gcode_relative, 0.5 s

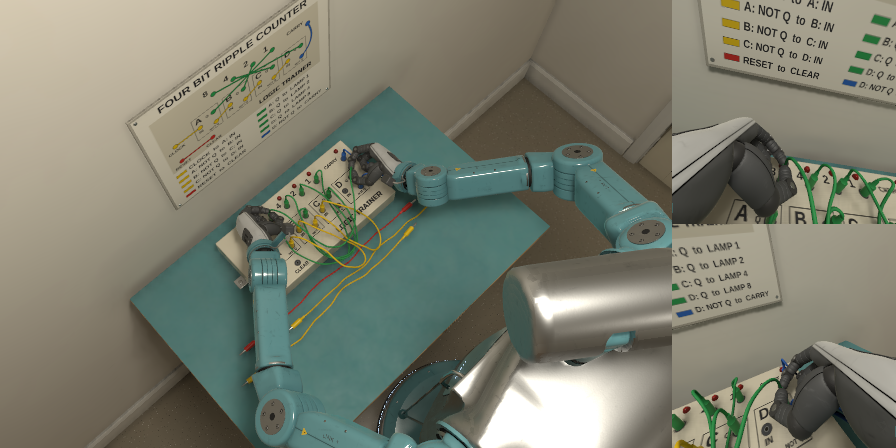R 610 -129 76, 47 61 -64, 76 -65 -5, 0, tips 19 38 106, 21 54 109, 7 46 63. L 655 65 79, 20 -75 -63, -93 -34 10, 0, tips 17 -38 105, 19 -54 108, 7 -45 63. Base. Camera 151 345 1387, 27 -26 -93, -69 -73 0

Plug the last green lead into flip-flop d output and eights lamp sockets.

T1 G91 G1 X0.2 Y0.3 Z5.3 A-1.3 B0.9 C0.2 S0.4
T1 M100 (thumb) -0.7 -3.7 1.4
T1 M100 (index) -0.6 3.7 0.7
T1 M100 (middle) 0.0 -1.0 3.1
T2 G91 G1 X0.8 Y-1.7 Z6.7 A1.6 B0.3 C-0.5 S0.5
T2 M100 (thumb) 0.0 2.8 1.0
T2 M100 (index) -0.9 -4.6 0.9
T2 M100 (middle) 0.0 0.1 2.4
